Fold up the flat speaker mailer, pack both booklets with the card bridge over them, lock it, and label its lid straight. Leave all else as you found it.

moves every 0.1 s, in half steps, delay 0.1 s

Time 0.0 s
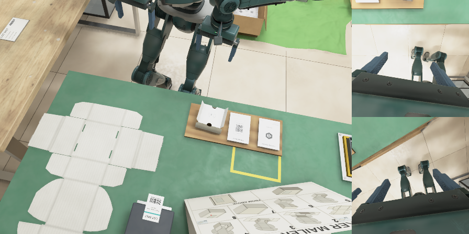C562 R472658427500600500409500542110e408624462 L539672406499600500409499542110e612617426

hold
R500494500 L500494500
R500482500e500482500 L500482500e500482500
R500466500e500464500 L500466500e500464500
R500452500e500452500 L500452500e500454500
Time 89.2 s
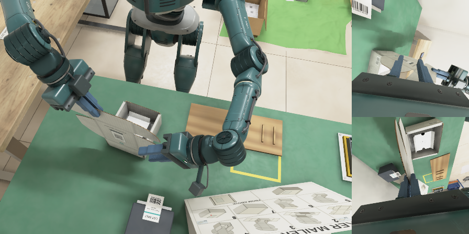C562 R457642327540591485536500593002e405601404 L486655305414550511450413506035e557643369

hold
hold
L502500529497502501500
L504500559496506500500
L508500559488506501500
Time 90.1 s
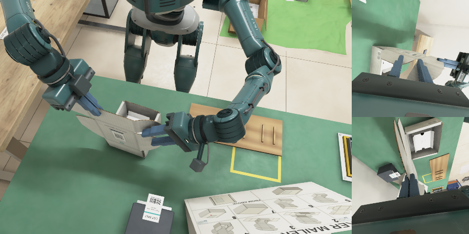C562 R458642327540591486535499594001e405601404 L487655318414550507452414518036e572651375

L465498563481506502492
L452500546484506501500e503506503
L446500526487508500487e484500492
L447500504
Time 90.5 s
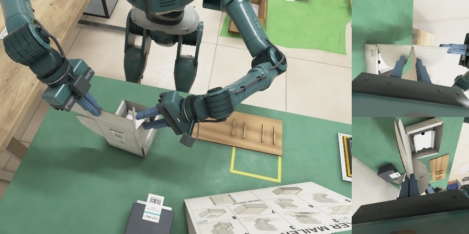C562 R457642327540591486535499594001e405601404 L479655330414550503453418533023e576654377

L455500488
L466500478
L474500475
L486500483
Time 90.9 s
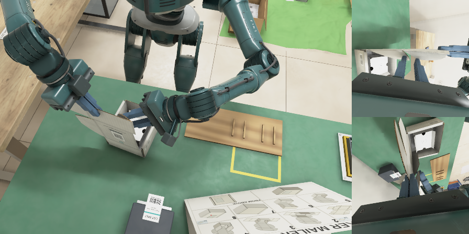C562 R457642327539591485536500593001e405600404 L471654327414550504454419536021e568653374

hold
hold
hold
hold
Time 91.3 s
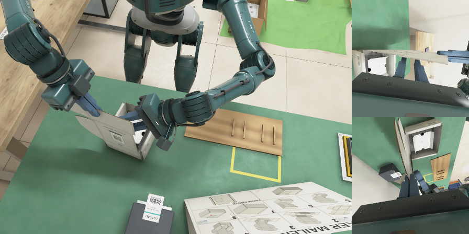C562 R457642327539591484537501593001e405600404 L469654326414550504454418536021e567653374

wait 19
L504500500
L522500514
R501500503500500500524 L544500529
R501500503500500500500 L560500519506496501500
R500500500 L566500491513494500500
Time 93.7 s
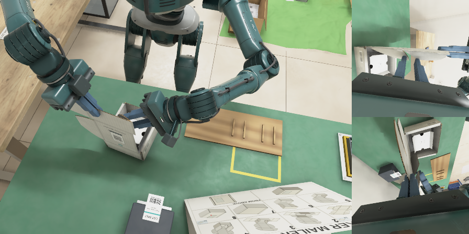C562 R457642327539591484536500593006e405600404 L474654329414550503454419536021e572654376

L560502455521494498500
R496496500497496501512 L552500436521500497519
R482466505479482502500 L543482454501518494500
R464438512459466503500 L539460483474540490500
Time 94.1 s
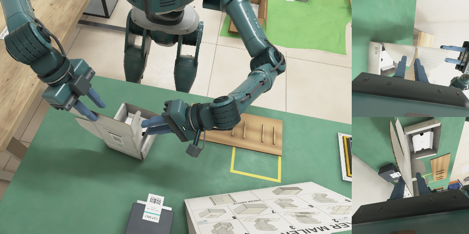C562 R457642327539591484536501593034e405600404 L487654322414550507453415524023e574652376

R443444518449460505500 L533448500458550490500
R431470517447458504500e408504561 L527446499457552489500
R419496513449456505500e405526564 L511448494457552489500
R413508513447456504500e407546563 L494446493457552489500
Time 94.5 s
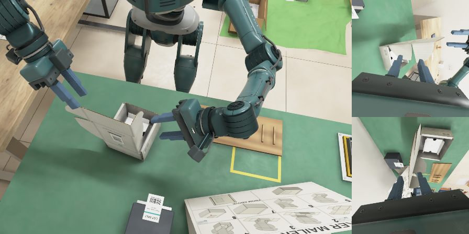C562 R447632330544583466509534594036e388598415 L494645320422559520460428557040e567642371

R417526513447458504500 L484446492457552489500
R429544511447456504500 L479446493457552489500
R449564505449456505500 L473450492457552489500
R466580502449456505500 L468460494457552489500
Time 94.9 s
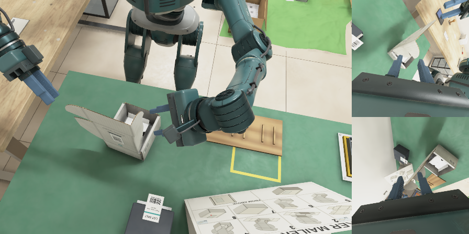C562 R430637332554569452481566572036e370610427 L492633318436572527484454587040e552626367

R479582497449458505500 L457478498457552489500
R495572491454462505500 L449496501457552489500
R538550471470476504500 L444512503456552491500
R575524457e533512447 L445524505462546491500
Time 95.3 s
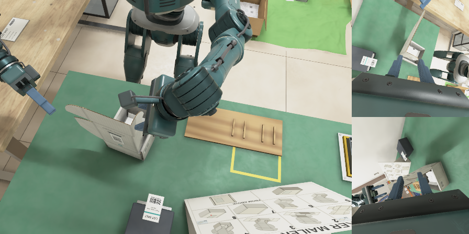C562 R425653332568552448462585536036e365629432 L483628318453585523517483597040e535612368

R566506466 L448554512476530495500
L455574517490510498472e517550486
L473554516
L491518511502500501464
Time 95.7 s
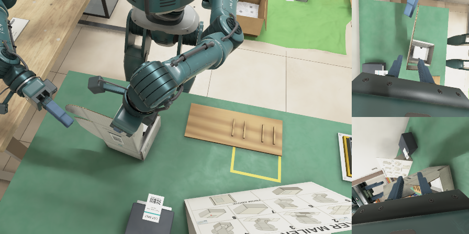C562 R436656326570550448460587530036e370631424 L472638320461591516538500592036e533618367

L502500505501500503500
hold
hold
hold
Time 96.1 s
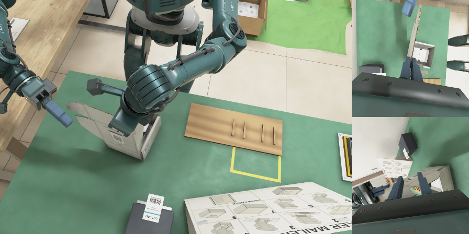C562 R436656326569550448460587530036e369630425 L471641321461591516538500593002e536620367

L500500500
hold
hold
R521504521499496502500
R539506540497494503500
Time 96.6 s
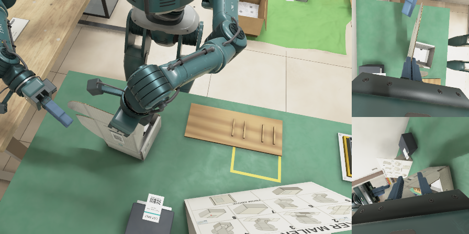C562 R436656326569550448460587530036e369630425 L471641321461591516538500592001e536620367

R535504543490494507500
R522502534484496510500
R527502532483496514500
R542500533484494515500e497470507
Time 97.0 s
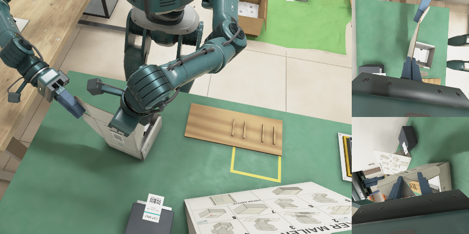C562 R442656334568550446454586521037e367629428 L471641322461591517539500592001e535620367

R561500530485494513500
R570500521486496511492
R567500502489494510500
R557500482489492510489
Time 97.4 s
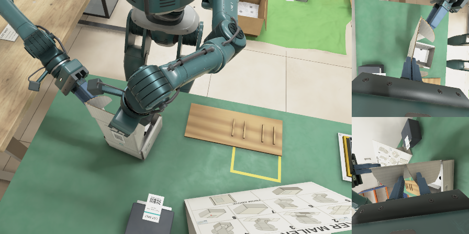C562 R454656340565550443445583510029e368622428 L471641321461591517539500592001e535620367

R540500466
R525498461
R509498460
R501500465
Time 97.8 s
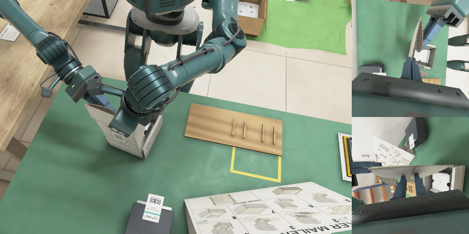C562 R462656333565550443442581505021e374621420 L471641321461591516538500593001e535620367

R497500477
hold
hold
hold
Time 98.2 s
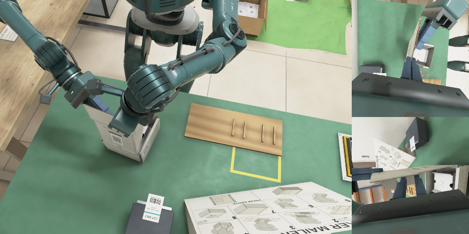C562 R462656329565550443442581505021e376623417 L471641321460591515537501593001e536621367

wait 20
R497500503
R495500524
R490500550e473476534
R470500555504504495500
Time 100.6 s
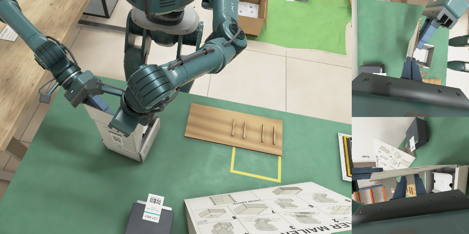C562 R461656331565550443442581505021e375622418 L471641321460591516538501593001e536621367

R447500539511506490500 L501500503
R426502512517506486500 L505500509
R419502489522504486479 L508500521500500500500
R442508482526494501500 L517504541495500502500
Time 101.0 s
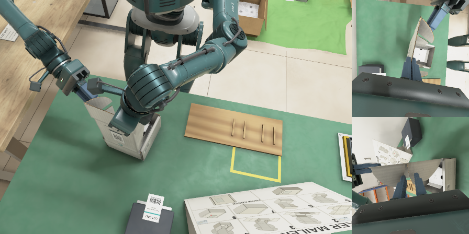C562 R449656338567550445449585515021e366626429 L472641323461591516538500593001e539622367

R475514488530482516500 L522508557489500504500
R512518492531476523500 L528516564487500505500
R538524489529476524500 L528526568487500505500
R556528488522482519500 L527534565484500506500
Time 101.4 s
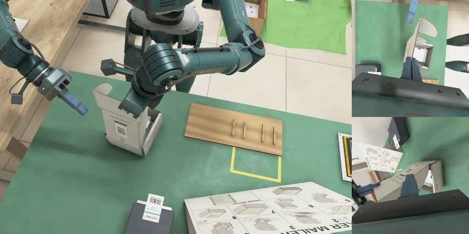C562 R445660336566567466438574525000e374624419 L476642335458590508537510592001e556631367

R563526492515492511500 L523538559481502507500
R563522496506498505500e537492468 L517532545481502507500
R564518499e532492473 L509520528484500506500
R564516499e532494473 L507514519473500510500e549512518
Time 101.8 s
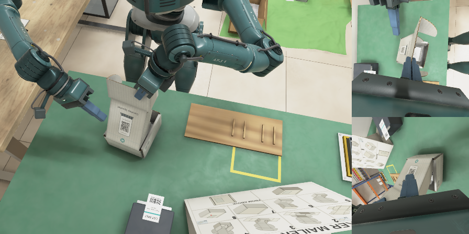C562 R457664335563574476431567527000e382623412 L480648345453588497537523590001e567637370

R564516499 L507512519455500517500
R551512499 L508510517458500514500
L504504511480502506500
L499500502
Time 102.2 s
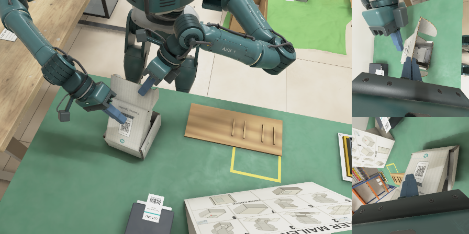C562 R470667335562574476431567527000e388622407 L482650349445580475533548581001e578641375

L498500499500500500500
hold
hold
R501506507 L500502500501500498521
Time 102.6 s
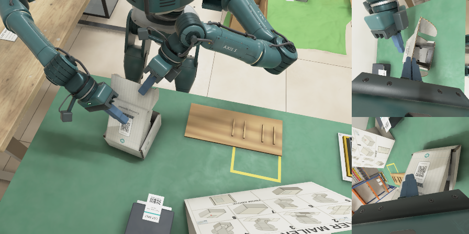C562 R470668335562574476431567527000e388622407 L482650349444579473533550580001e579641375

R502512514 L502500501
R501510512 L507492503
R500504504 L515478507
L529456513
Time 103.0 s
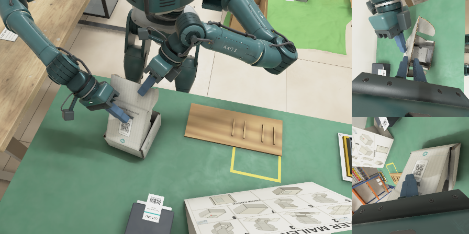C562 R470669336562574476431567527000e387622407 L482650349445579473533550580020e579641375

L542440519
R503504503 L535450516
R503508508 L520472509
R507518514 L505490503
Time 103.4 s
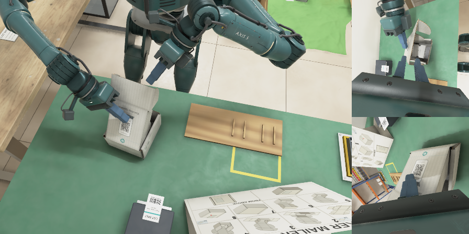C562 R471669337562574476431567527000e387623407 L489640353445579473533550580022e583636377

R509526519
R511536525
R510544527 L499506502500500500478
R508546521 L491536516503500499500
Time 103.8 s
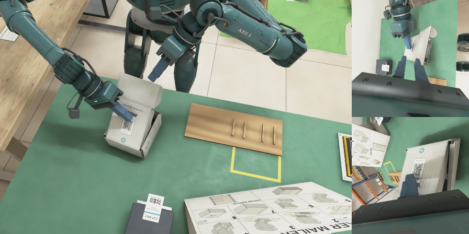C562 R472675341563574476431567527000e386624408 L490638353445579473533550580022e583635377

R506544516 L482568529504500500500
R504538511 L477584536506500501500
R501532507 L476586533507498499500
R500524504 L476586529505498498500
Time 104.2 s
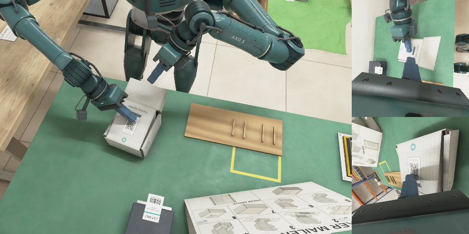C562 R474684344563574476431567527000e385628409 L487650358445580475533548581000e584641378

R501520503 L475588521505500498500
L475592517507500499500
R500506500 L478588514
R501500498 L492564518503500499500
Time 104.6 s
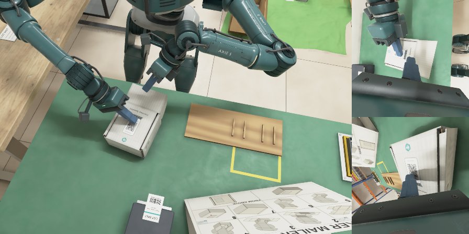C562 R474688345563574476431567527000e385630408 L482669363446582479533543584000e582650379

R500502500 L504538524
R500504500 L510524522
R500506500 L507520519
R500506500e503496497 L505520513
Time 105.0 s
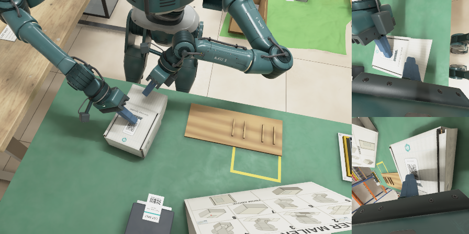C562 R474688345563574476431567527000e385630408 L481679367447582480533542584000e583655382

R500506500 L506522511
L505526509
L503528508
L501528503
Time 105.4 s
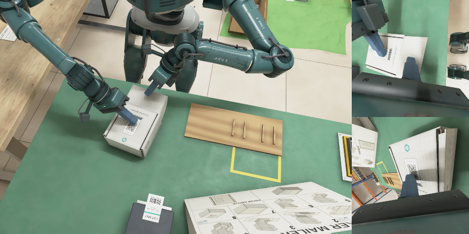C562 R474688345563574476431567527000e386629408 L482685370447582480533542584000e585657384

L502526501
L500516500
hold
hold
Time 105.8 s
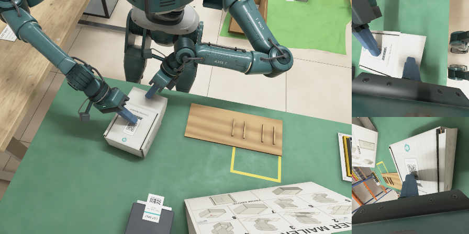C562 R474688345563574476431567527000e386629408 L482689370447582479533543584000e585659385

hold
R500506500 L500520500
R500508500 L499536497
R500510500 L498540495
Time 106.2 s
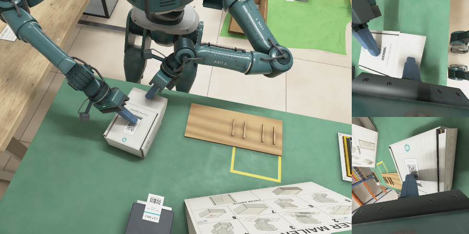C562 R474688345563574476431567527000e386629408 L482690370447582479533543584000e585659386

R500512500 L497534492
R501514503 L496530489
L495528487
R501516503 L494530484
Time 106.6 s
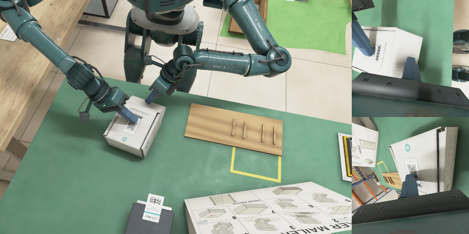C562 R474688346563574475431568527000e385629408 L482696368446582479533543584000e585662387

L493522481
L491522481
L492520479
L493516477
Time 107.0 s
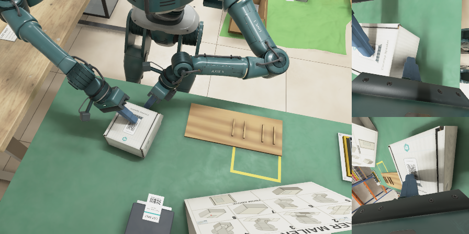C562 R474688346563574475431568527000e385629409 L480699365446582479533543584000e584663387

L493512477
L493510477
L493508481
L496506485500498500500
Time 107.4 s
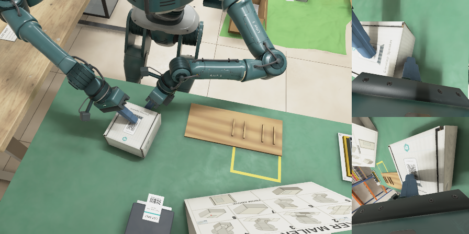C562 R474688346563574475431568527000e385629409 L479701361447582480533542584000e582664385

R503512503 L498506490
hold
hold
L513472510492500498530
R501506503503498503500 L528438526483500499500e530468503
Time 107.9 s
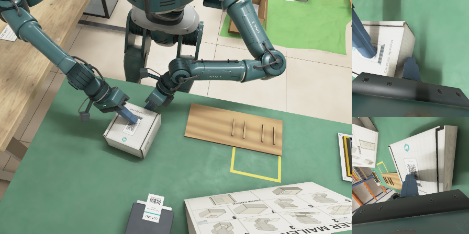C562 R474688346563574475431568526000e385629409 L479701361447582480533542585000e582664385

R496476500506498511500 L535408516478500499500
R488446492509500519500 L534404489478500499500
R466440473511500525500 L530430445478500499500
R444460459512500527500 L526464409479500497500
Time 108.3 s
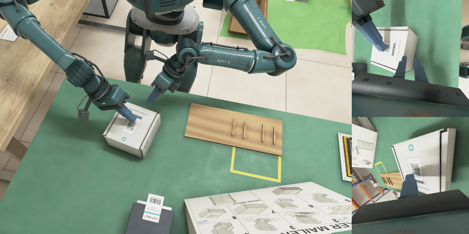C562 R473683345557579477427562528000e387624407 L485685363448579469533553578024e588656385

R431476449512500527500 L525486388479500497500
R435484450510500522500 L523492387480500500500
R457490469505500513500 L524494386480500500500
L524496386481500498500
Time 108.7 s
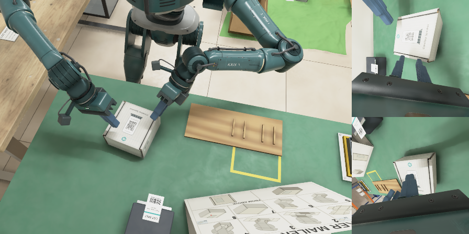C562 R460677335542590484417545533000e393618405 L491679342448574457534563569030e590652386

L524496386479500497500
L523496387478500499500
L522496385480498500500
L521496387480498500500
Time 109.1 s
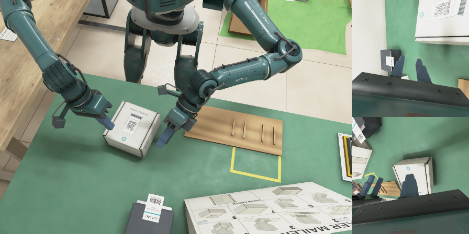C562 R458676334540590485416543533000e393618404 L496678318449568448536572560030e588651384

L519506392478500499500
L515518406477500498500
L507516442
L500508480494500499500
